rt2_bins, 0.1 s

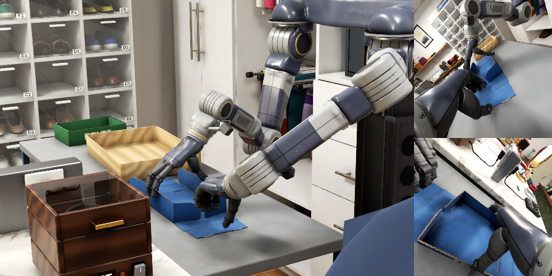R 517 -47 896, -2 0 -100, 100 0 -2, 96, tips 14 -37 106, 21 127 109, 4 129 109, -13 126 109, -29 120 89. L 518 153 903, 0 -37 -93, -1 93 -37, 43, tips 15 -18 124, 21 -76 125, 4 -76 125, -13 -77 122, -27 -79 109. Base. Camera 1221 1448 1466, -45 -86 -25, -88 47 -2

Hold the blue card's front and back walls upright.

0 128 128 128 128 128 128 0 128 128 128 128 128 128 128 128 128 128 128 128 128 128 128 128 128 128 128 128 128 141 128 128 128 128 128 128 128 128 128 128 128 128 128 128 128 128 128 128
